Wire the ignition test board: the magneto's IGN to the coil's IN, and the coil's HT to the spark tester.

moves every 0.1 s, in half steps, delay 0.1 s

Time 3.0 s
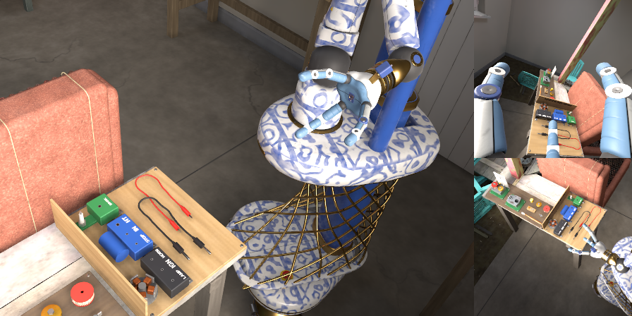C545 R552651428422513439439507579142t500418647i571541647m429541647e587600535

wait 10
R500504500
R500514500e500516500
R500530500e500532503
R500542500e500542500
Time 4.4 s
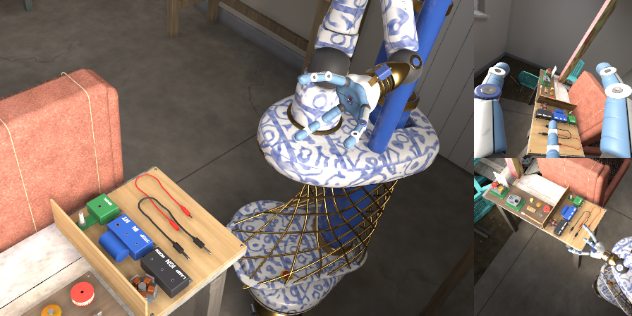C545 R552654428422513439439507579142t500418647i571541647m429541647e587601534

R500552500e499542494
R500550500e499542494
R500546500e500540497
R500542500e500540500
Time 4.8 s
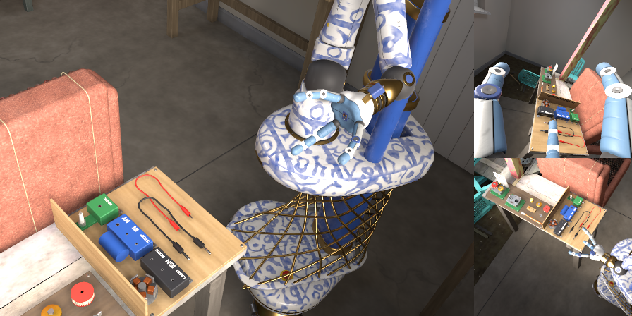C545 R552664428422513439439507579142t500418647i571541647m429541647e587610533

R500540500e499542502
R500540500e499542502
R500538500e500542503
R500540500e502542501
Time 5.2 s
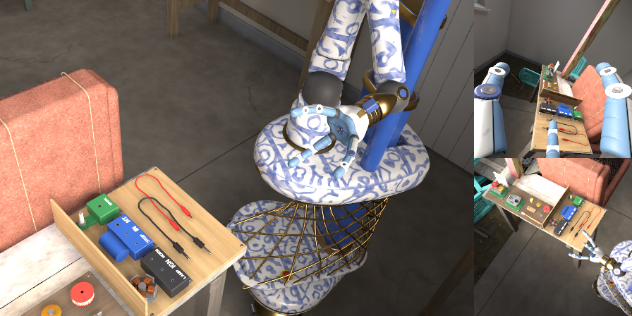C545 R552673428422513439439507579142t500418647i571541647m429541647e587620533

R499540502e500542503
R500532500e501542508
R500516500e501530508
Re501512506
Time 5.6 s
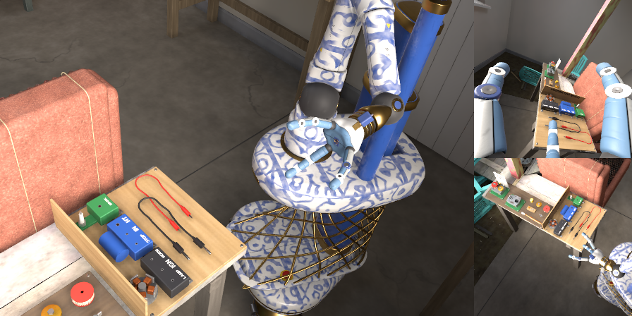C545 R552681428422513439439507579142t500418647i571541647m429541647e587629534

hold
hold
hold
R493510503501504496500t500503500i498499500m502499500
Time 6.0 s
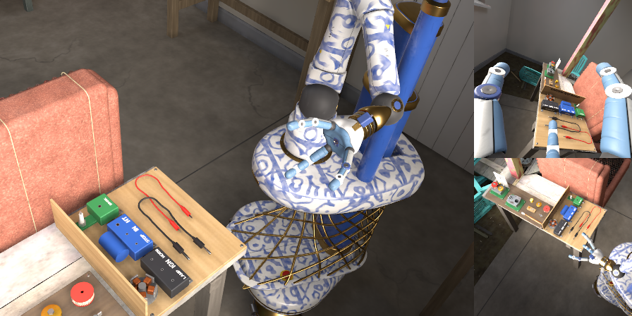C545 R552681428422513439439507579142t500418647i571541647m429541647e587630535

R484522506503510490500t500508500i493496500m507496500
R473536510504516481500t500512500i490494500m510494500
R462550515505522472500t500510500i491495500m509495500
R454564519506530465500t500508500i491495500m509495500
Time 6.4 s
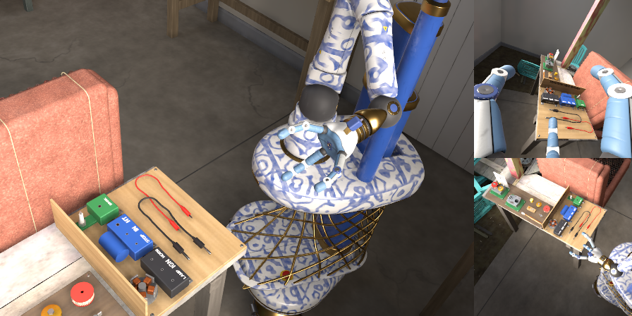C545 R547687430419523446447512584127t500429647i562536647m438536647e586630532

R450574521506534457500t500506500i491495500m509495500
R454578523505536455500t500505500i491495500m509495500
R459580527504540456500t500506500i491495500m509495500
R464578526503540455500t500507500i491495500m509495500
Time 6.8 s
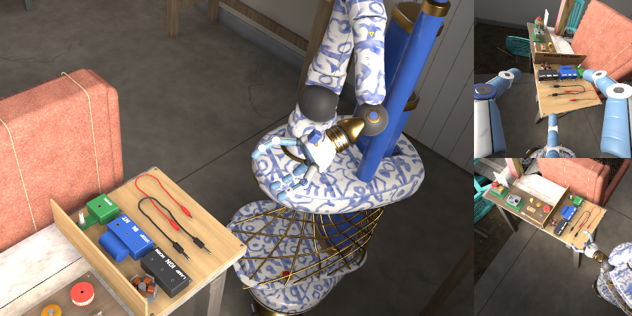C545 R537704436419550469476521595105t500437647i551530647m449530647e584629525

R471574526501540454500t500507500i491494500m509494500
R478568524497542456500t500508500i490494499m510494499
R484566518494542457500t500508500i490494495m510494495
R487564515493542458500t500508499i489494490m511494490
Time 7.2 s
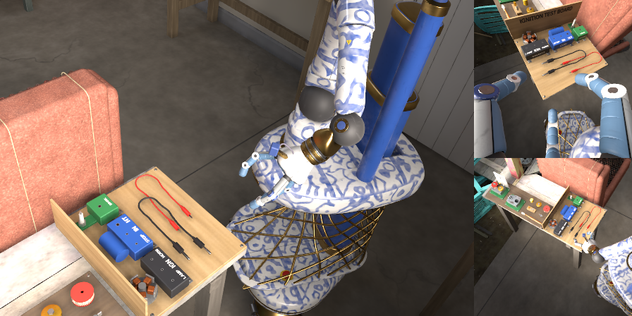C545 R532721442434575492515524596081t500446647i540523646m460523646e579629516

R489558512492544460500t500508499i489494487m511494487
R491554506489546460500t500510495i490495491m510495491
R490550503488546462500t500512491i491495495m509495495
R490546497486546465500t500512488i496497499m504497499
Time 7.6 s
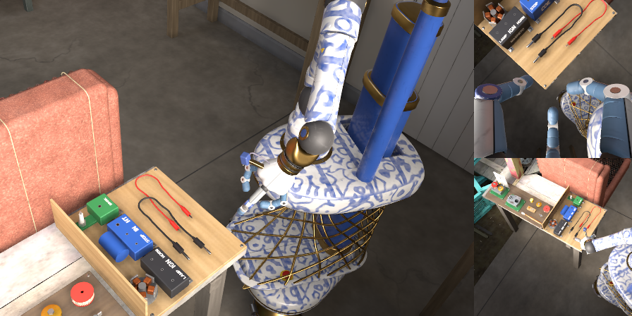C545 R530734444459591503552520583052t500458644i526515634m474515634e573630508

R487542493483548466500t500512491i496497499m504497499
R483538490482548467500t500509495
R479534485482548470500t500506498i498499500
R472532480483550473500t500505499
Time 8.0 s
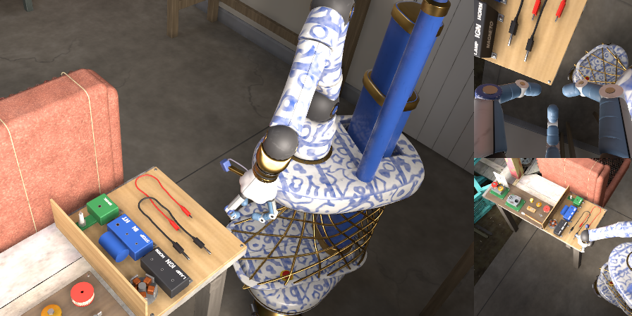C545 R528743443484599502582512556035t500473633i521512632m479512632e565633502

R465530480481552474500t500500501i490495495m510495495
R458526480480552476500t500502500i499500500m501500500
R452524481479552478500
R444522482478552482500
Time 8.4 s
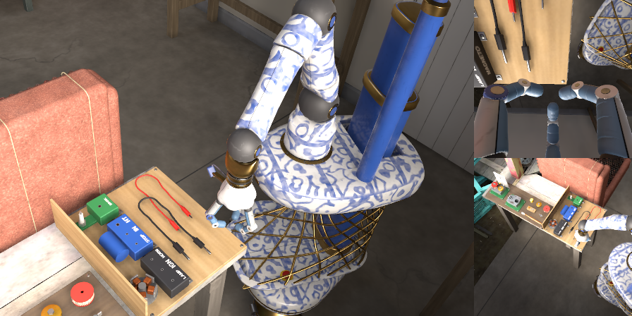C545 R521750438502600490598500519027t500475633i517510631m483510631e555636497

R438520483479552485500
R438518487482548487500e462518495
R445516490485540490500i501500500
R460510494489530492500
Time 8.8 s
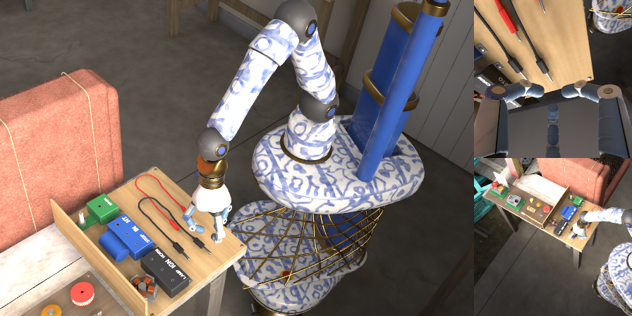C545 R508754434507597475598489483030t500476632i520512632m480512632e545640496

R473506496493520495500
R488502499
R497502500499502502500
R500500500
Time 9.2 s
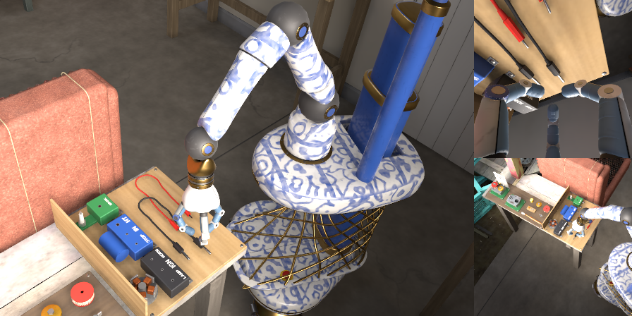C545 R503755433506595470594485471030t500477632i520512633m480512632e541642496

hold
hold
hold
R495508504500498500500
R489518509501494498500
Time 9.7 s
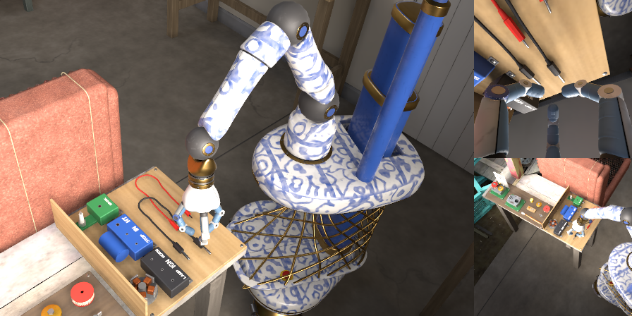C545 R503755433506595470595485471030t500477632i520512633m480512632e541642496

R486532510503492500500
R486542510502494501500
R491540506
R498534503
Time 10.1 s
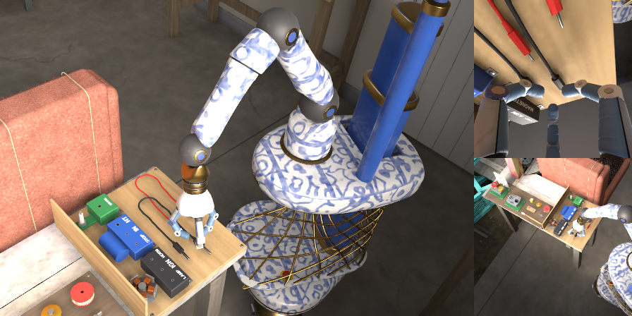C545 R500763435507596471596485476030t500477632i520512633m480512632e536646495

R500528500
R500522500
R500514500
R500510500
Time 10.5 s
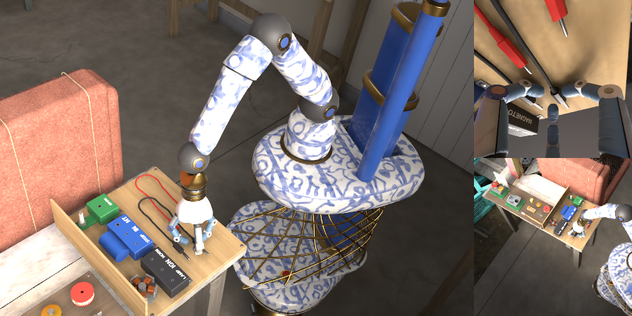C545 R500768435507596471596485475030t500477632i520512632m480512632e532649493

hold
hold
Rt500499502i501500502
Rt500498502
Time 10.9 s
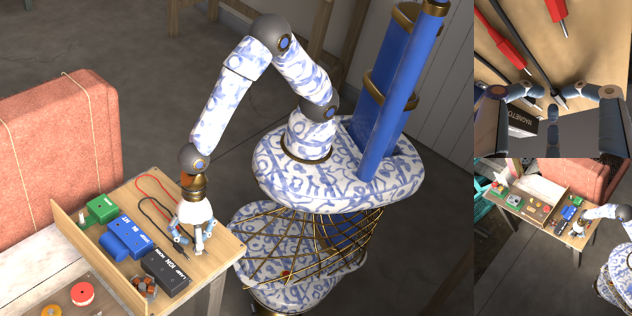C545 R500769435507596472596486475030t500477631i520512631m480512632e532649493

Rt500501502i499499502m502499501
Rt500504501i497498501m504498500
Ri497497501m504497500
Rt500503501i497497501m504497500
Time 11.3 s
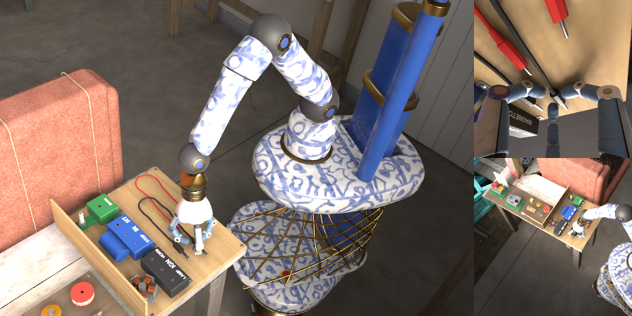C545 R500769435507596472596486475024t500480632i517511632m482510633e532649493

Rt500502501i497497501m504497500
Rt500502501i502500501m500501500
Rt500503501m500501499
Rt500503501
